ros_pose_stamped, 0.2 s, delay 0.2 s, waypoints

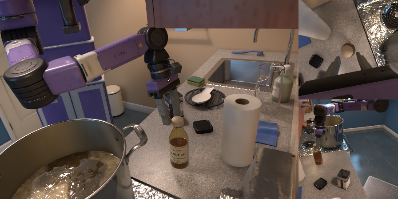R 645 470 194, 17 13 -98, 60 -80 0, 54. Camera 1233 298 588, -87 15 -46, 22 97 -10
pose: {position: {x: 0.6448, y: 0.4699, z: 0.1942}, orientation: {x: -0.943, y: -0.316, z: -0.100, w: 0.034}}
gripper: {position: 0.0542}

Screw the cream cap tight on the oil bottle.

pose: {position: {x: 0.6455, y: 0.4688, z: 0.1946}, orientation: {x: -0.942, y: -0.315, z: -0.107, w: 0.036}}
